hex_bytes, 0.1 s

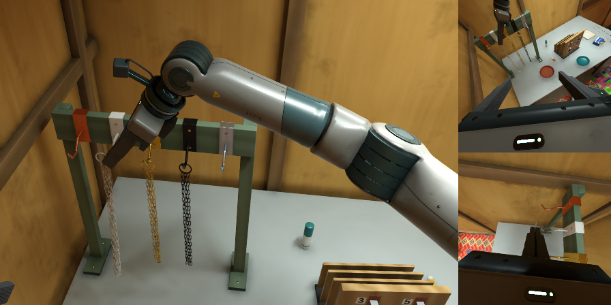R -202 567 661, -58 81 9, 15 0 99, 2. L -183 472 269, 28 68 68, 88 11 -47, 128. Camera 1808, 2 64 77, 100 -3 0

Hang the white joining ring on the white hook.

7E182780F800800800FFF800800800800800800000
